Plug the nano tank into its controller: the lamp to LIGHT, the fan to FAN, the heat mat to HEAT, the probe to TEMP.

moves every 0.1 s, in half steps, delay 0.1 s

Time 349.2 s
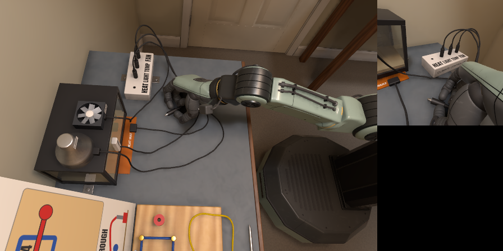C564 R499650334465591476444500583003t523540628i524572631m508553590r486548580e623621322

Rt500502500i501495500
Rt499500499i500499499
Rt500503499i501496498m500500497r500501497
Rt500504499m500499496r500500496
Rt500504499
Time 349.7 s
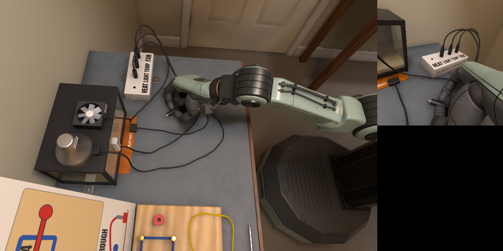C564 R499650334465591476444500583000t523541628i525567630m508553588r486549578e623621322

R500494500m500500496r500500497
R500488500m500500496r500500497
R500482500m500500496r500500497
R500480500t500502499i500498499m500500497r500501497
Rm500501498
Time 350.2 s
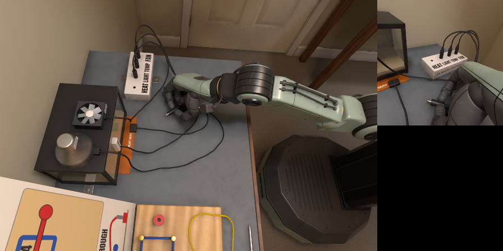C564 R499648334465591476444500583000t522541629i525567630m508552582r486548574e622621322

Rm500501500r500501500
R500500500
hold
hold
R500474498512490500500t501503499i501497499
R498450498525480502500t501504498m500500499r500500499
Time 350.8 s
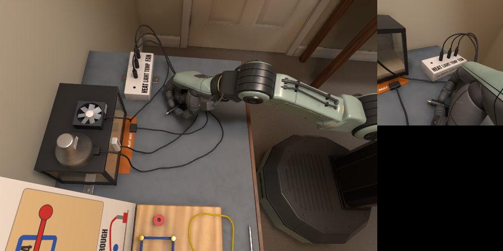C564 R499646334465591477443499582000t522541629i525567630m508553581r486550573e622621322

R496440499537470504500i501496498m500500498r500501498
R496440501550460506500t500505498i500495498m500500497r500501497
R494444503554456506500t500506498m500500497r500501497
R495452505554456506500t501507497i501494497m500501497r500501497
R491458506552456506500i501493497
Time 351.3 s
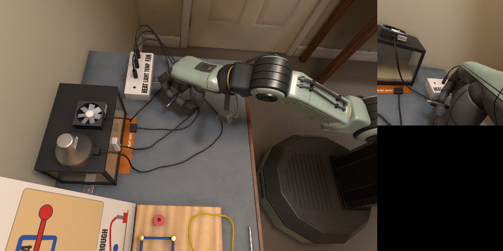C564 R498631335465594501423471556000t522542628i525567631m508553579r486551570e623621320

R489462508552458508500t501508497i501492496m500501498
R489468510552458508500t501509496
R488476512552458506500
R486482512547462505500
R486488512543464505500
